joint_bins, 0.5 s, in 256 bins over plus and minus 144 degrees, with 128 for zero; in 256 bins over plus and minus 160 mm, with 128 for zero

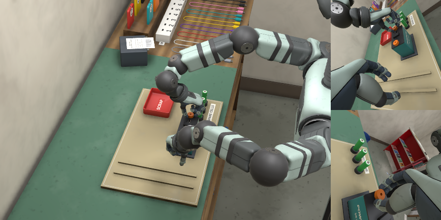R joints 117 -18 8 55 -47 -99 -145, 478 -46 965, 0 0 -100, -84 -54 0, 19, tips 11 22 105, 20 54 106, 5 53 105, -8 36 47. L joints 141 54 39 116 32 -18 -79, 470 198 1000, 0 0 -100, -57 82 0, 34, tips 13 -16 104, 20 -62 105, 5 -62 105, -8 -34 55. Torso joints 721. Base. Camera 265 1357 2236, 16 -73 -66, -97 -23 2

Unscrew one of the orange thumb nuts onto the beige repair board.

130 142 140 137 147 141 150 92 128 125 128 128 133 128 128 131 128 128 127 133 128 128 128 128 128 128 128 106 128 128 128 128 128 128 128 128 128 128 128 128 128 128 128 128
